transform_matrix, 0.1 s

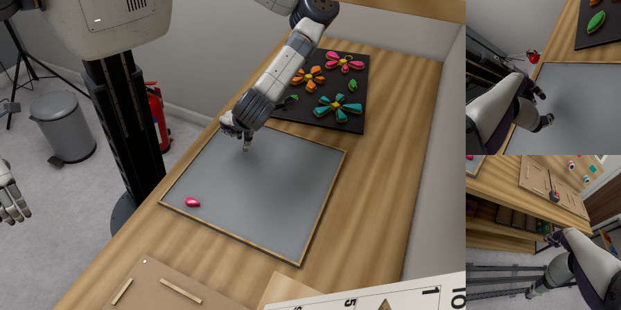R 190 -370 85, 0 0 -100, 100 0 0, 96, tips 15 -12 123, 21 106 124, 4 106 125, -13 107 122, -28 104 102. L 345 168 65, 0 0 -100, 96 -30 0, 19, tips 15 -23 124, 15 -70 125, 6 -43 74, -10 -40 66, -22 -39 60. Base. Camera 876 -247 724, -56 40 -73, 60 80 -2
right matrix: 0.000 1.000 -0.001 0.190 1.000 0.000 -0.001 -0.370 -0.001 -0.001 -1.000 0.085; gripper: 0.096; thumb: 0.015 -0.012 0.123; index: 0.021 0.106 0.124; middle: 0.004 0.106 0.125; ring: -0.013 0.107 0.122; little: -0.028 0.104 0.102
left matrix: 0.296 0.955 -0.002 0.345 0.955 -0.296 0.005 0.168 0.004 -0.003 -1.000 0.065; gripper: 0.019; thumb: 0.015 -0.023 0.124; index: 0.015 -0.070 0.125; middle: 0.006 -0.043 0.074; ring: -0.010 -0.040 0.066; little: -0.022 -0.039 0.060
base: 0.000 0.000 0.000

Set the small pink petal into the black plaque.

right matrix: 0.000 1.000 0.000 0.190 1.000 0.000 0.000 -0.370 0.000 0.000 -1.000 0.085
left matrix: 0.457 0.889 -0.001 0.359 0.889 -0.457 0.005 0.111 0.004 -0.003 -1.000 0.065; little: -0.021 -0.039 0.060
